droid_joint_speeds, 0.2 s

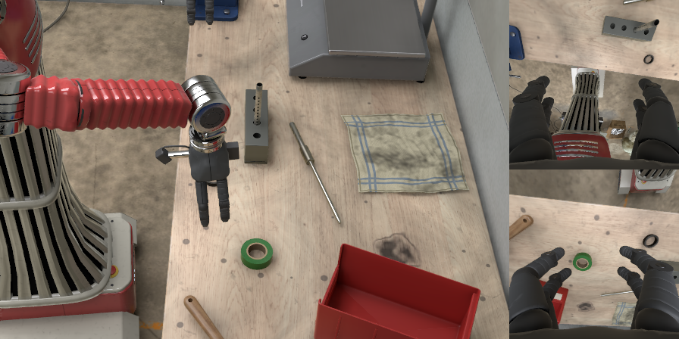R joints -28 115 17 100 -71 68 107, 462 -492 141, 7 0 -100, 0 100 0, 81, tips 18 -51 147, 18 46 147, -18 46 147, -18 -46 147. L joints 114 3 -88 77 -69 97 -14, 465 -76 294, 0 0 -100, 0 -100 0, 126, tips 18 74 147, 18 -74 147, -18 -74 147, -18 74 147. Torso joints 478. Camera 373 -1433 1246, 12 67 -73, 99 -12 5

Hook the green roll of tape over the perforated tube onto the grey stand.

[-0.80, 0.29, 0.28, -0.65, 0.23, -0.44, -0.37, 0.38, 0.000, -0.025, 0.000, 0.000, -0.015, 0.000, 0.000, -0.015, 0.000, 0.000, 0.015, 0.000, 0.00, 0.00, 0.00, 0.00, 0.00, 0.00, 0.00, 0.00, 0.000, 0.000, 0.000, 0.000, 0.000, 0.000, 0.000, 0.000, 0.000, 0.000, 0.000, 0.000, 0.000]
